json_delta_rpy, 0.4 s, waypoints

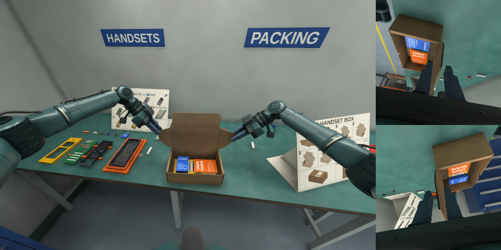R 582 -199 168, 1 71 -70, -100 2 1, 22. L 586 156 196, -1 -57 -82, 100 -1 -1, 22. Base. Camera 118 3 552, 82 2 -57, 3 -100 0

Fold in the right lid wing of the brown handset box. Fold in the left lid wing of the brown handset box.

{"right": {"position": {"x": -1.3, "y": 12.0, "z": -11.0}, "rotation": {"roll": -0.1, "pitch": 0.7, "yaw": -0.3}, "grip": 0.00}, "left": {"position": {"x": 0.6, "y": -11.3, "z": -14.1}, "rotation": {"roll": 0.0, "pitch": 0.6, "yaw": -0.3}, "grip": 0.00}, "base": {"forward": 0.0, "left": -0.1, "turn_left": 0.0}}
